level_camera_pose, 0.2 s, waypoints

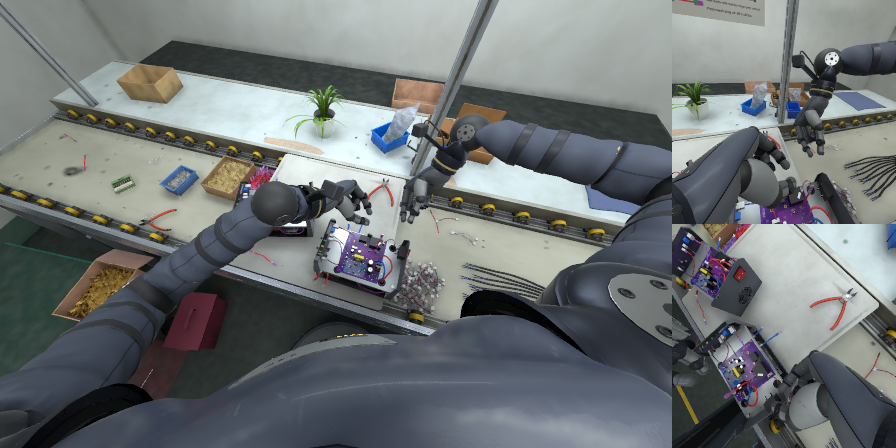R 181 481 300, -28 52 -81, -24 78 58, 6, tips 15 32 125, 16 61 125, 6 44 75, -10 41 66, -21 39 60. L 70 430 274, 65 74 -18, -30 3 -95, 4, tips 15 -33 124, 16 -59 125, 6 -44 74, -10 -40 65, -21 -39 59. Base. Head -13 60. Camera 731, 0 86 51, 100 0 0
R545620325472552419476578558006t500500500i500500500m500500500r500500500l500500500 L517607319565574482470503405004t500500500i500500500m500500500r500500500l500500500 B500500500 E500500

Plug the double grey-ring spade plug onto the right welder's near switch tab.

R547620324467547418488584553006i500500501m500500499 L517611317575562477470502405005t500501501i500498501m500500501
